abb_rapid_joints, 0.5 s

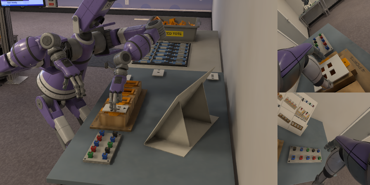R joints 118 90 -54 123 87 -85 33, 431 -360 248, 0 0 -100, 100 0 0, 96, tips 15 -12 123, 21 106 124, 4 106 125, -13 107 122. L joints 140 17 -108 115 71 -43 50, 432 -115 97, 0 0 -100, -51 86 0, 72, tips 15 -5 125, 23 -92 126, 6 -91 126, -10 -40 65. Torso joints 331. Base. Camera 1564 -1265 843, -60 70 -39, 76 65 0
T_ROB_R: MoveAbsJ [117.6,90.5,-53.7,122.9,86.9,-84.9,32.8], vmax, fine, tool0;
T_ROB_R: g_MoveTo 96.0;
T_ROB_R: Set_thumb [15.1,-12.0,123.1];
T_ROB_R: Set_index [21.1,105.7,124.2];
T_ROB_R: Set_middle [4.0,106.4,125.3];
T_ROB_R: Set_ring [-12.5,106.8,121.6];
T_ROB_L: MoveAbsJ [140.3,17.2,-108.3,114.6,71.3,-43.4,49.8], vmax, fine, tool0;
T_ROB_L: g_MoveTo 71.5;
T_ROB_L: Set_thumb [15.2,-4.6,125.0];
T_ROB_L: Set_index [23.3,-91.6,125.7];
T_ROB_L: Set_middle [6.0,-90.6,125.6];
T_ROB_L: Set_ring [-9.9,-40.3,64.6];
Set_torso [330.7];
Set_base [0.0,0.0,0.0];

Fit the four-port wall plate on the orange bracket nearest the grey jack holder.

T_ROB_R: MoveAbsJ [117.5,90.5,-53.8,122.9,86.8,-84.7,32.8], vmax, fine, tool0;
T_ROB_R: Set_thumb [14.9,-11.9,123.1];
T_ROB_R: Set_index [21.1,105.6,124.3];
T_ROB_R: Set_middle [3.9,106.2,125.3];
T_ROB_R: Set_ring [-12.6,106.7,121.6];
T_ROB_L: MoveAbsJ [140.0,17.2,-108.2,114.6,71.1,-43.4,49.8], vmax, fine, tool0;
T_ROB_L: g_MoveTo 52.2;
T_ROB_L: Set_thumb [15.0,-14.0,124.6];
T_ROB_L: Set_index [24.0,-80.7,125.7];
T_ROB_L: Set_middle [6.0,-80.4,125.6];
T_ROB_L: Set_ring [-9.9,-40.2,66.5];
Set_torso [331.6];
Set_base [0.0,-0.1,0.0];
